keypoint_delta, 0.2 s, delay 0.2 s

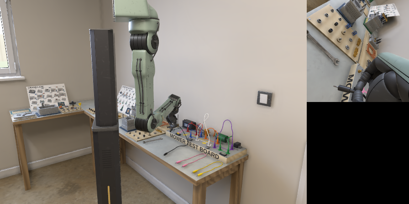R 148 553 1514, 33 94 7, -38 6 92, 0, tips 23 47 129, 25 63 131, 8 54 76, -14 52 67. Base. Camera 671, 0 23 97, 100 0 0

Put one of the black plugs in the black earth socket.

R477514593572455525574454527t504525483i506476481m500500500r500500500 B500500500
